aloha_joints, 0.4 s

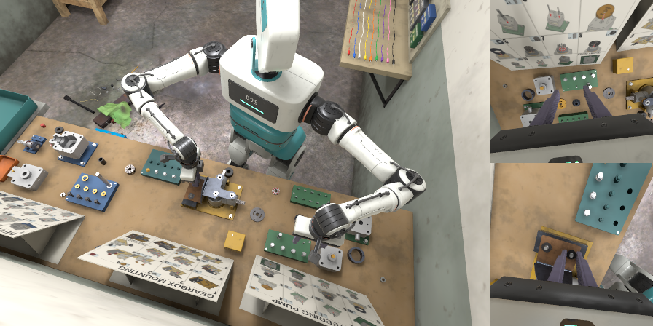R joints 88 29 -95 108 87 -84 140, 405 -82 68, 0 0 -100, -87 -50 0, 24. L joints 96 75 -77 106 97 -107 53, 400 400 213, 0 0 -100, 35 -94 0, 60. Torso joints 391. Base. Camera 674 333 1090, -39 -26 -88, -59 81 2
[1.668, 1.312, -1.342, 1.853, 1.688, -1.871, 0.919, 0.47, 1.543, 0.500, -1.665, 1.883, 1.517, -1.474, 2.439, 0.18, 0.391, 0.000, 0.000, 0.000]

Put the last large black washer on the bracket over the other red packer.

[1.668, 1.312, -1.342, 1.854, 1.688, -1.872, 0.919, 0.47, 1.544, 0.500, -1.665, 1.883, 1.517, -1.474, 2.439, 0.27, 0.391, 0.000, 0.000, 0.000]
